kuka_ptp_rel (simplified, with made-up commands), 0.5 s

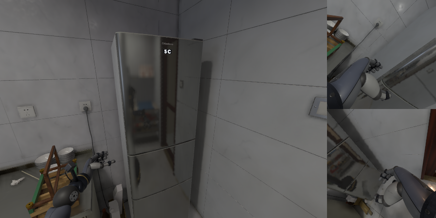R joints -24 9 0 128 25 -49 61, 426 -154 137, 37 77 -52, 82 -54 -21, 40, tips 15 20 124, 24 75 125, 6 74 125, -10 40 66, -22 39 59. L joints 5 22 22 105 39 -32 72, 610 425 322, 85 -52 -7, -52 -85 1, 74, tips 15 -2 124, 21 -91 125, 4 -92 125, -13 -92 122, -27 -91 108. Torso joints 797. Base. Head 13 17. Camera 141 21 755, 93 22 -29, 23 -97 0

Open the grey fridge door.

R: PTP_REL {A1 -0.07, A2 -0.01, A3 0.00, A4 0.07, A5 -0.02, A6 0.02, A7 -0.01}
R: GRIP(40.2)
L: PTP_REL {A1 15.86, A2 -3.65, A3 -3.96, A4 -15.34, A5 -6.40, A6 4.62, A7 -1.24}
L: GRIP(74.2)
